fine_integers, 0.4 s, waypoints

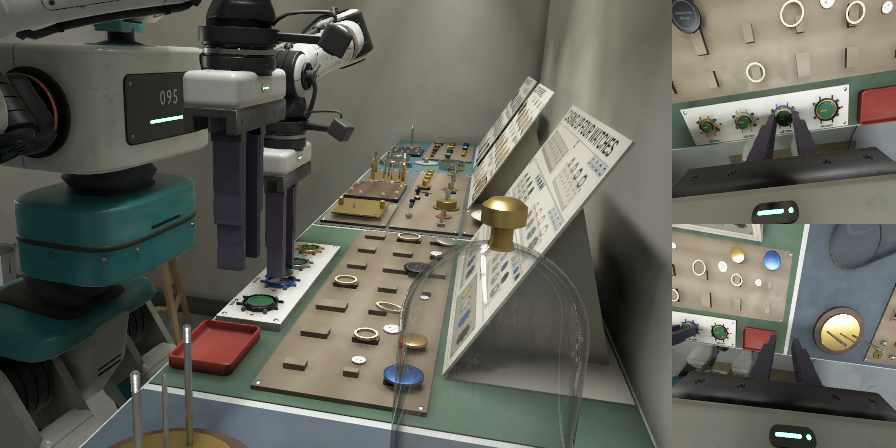R 419 -317 143, 0 0 -100, 8 -100 0, 29. L 353 -53 36, 0 0 -100, 8 -100 0, 29. Base. Camera 675 -837 332, -29 92 -27, 95 31 4
41913,-31662,14307,-31361,-1293,36,2894,35261,-5276,3562,31358,1235,31,2902,0,0,0

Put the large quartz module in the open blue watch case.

41911,-31663,14313,-31362,-1292,35,2894,35270,-5282,2569,31364,1226,32,1792,14,-7,-1
